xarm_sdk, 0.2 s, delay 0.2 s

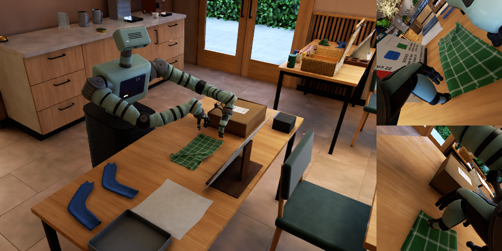R 479 222 61, -1 0 -100, 7 100 0, 34, tips 13 16 104, 18 63 105, 3 63 105. L 606 239 58, -1 0 -100, -40 91 0, 34, tips 13 -16 104, 18 -63 105, 4 -62 106. Base. Camera 1395 -1038 968, -55 67 -50, 77 64 2
right.set_servo_cartesian([479.1, 221.8, 60.7, -179.8, -0.5, 175.8])
right.set_gripper_position(362)
right.move_thumb(12.9, 15.8, 104.3)
right.move_index(17.7, 62.8, 105.4)
right.move_middle(3.3, 62.8, 105.4)
left.set_servo_cartesian([606.5, 238.7, 58.5, 179.8, -0.5, -156.1])
left.set_gripper_position(355)
left.move_thumb(12.8, -16.3, 104.3)
left.move_index(17.6, -62.7, 105.5)
left.move_middle(3.7, -62.4, 105.6)
base.move(0.0, 0.0, 0.0)

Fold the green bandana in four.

right.set_servo_cartesian([479.1, 221.7, 53.5, -179.7, 0.0, 175.8])
right.set_gripper_position(357)
right.move_thumb(13.1, 16.3, 105.0)
right.move_index(17.7, 62.6, 105.4)
right.move_middle(3.4, 63.3, 105.4)
left.set_servo_cartesian([606.7, 238.3, 52.1, 180.1, -0.1, -156.0])
left.set_gripper_position(352)
left.move_thumb(13.2, -16.3, 104.2)
left.move_index(17.6, -62.3, 105.4)
base.move(-0.2, 0.1, 0.0)
